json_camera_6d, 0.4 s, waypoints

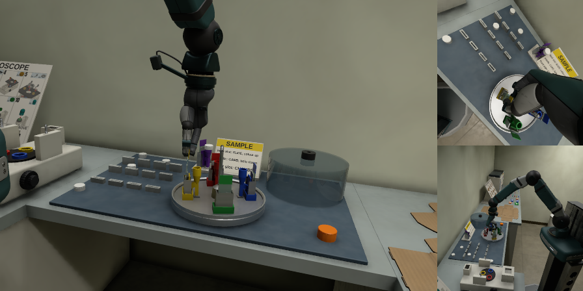R -65 16 651, -11 92 -37, 4 37 93, 0, tips 17 43 118, 20 42 64, 5 43 115. Base. Camera 313, 7 -96 -26
{"arm": {"position": [-0.065, 0.016, 0.651], "rotation": [-0.993, -0.088, 0.074, 0.035, 0.375, 0.927], "gripper": 0.000, "thumb": [0.017, 0.043, 0.118], "index": [0.020, 0.042, 0.064], "middle": [0.005, 0.043, 0.115]}, "base": [0.000, 0.000, 0.000]}

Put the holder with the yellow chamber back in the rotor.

{"arm": {"position": [-0.071, 0.038, 0.659], "rotation": [-0.993, -0.088, 0.073, 0.035, 0.375, 0.926], "gripper": 0.000, "thumb": [0.011, 0.047, 0.116], "index": [0.020, 0.042, 0.064], "middle": [0.005, 0.042, 0.114]}, "base": [0.000, 0.000, 0.000]}
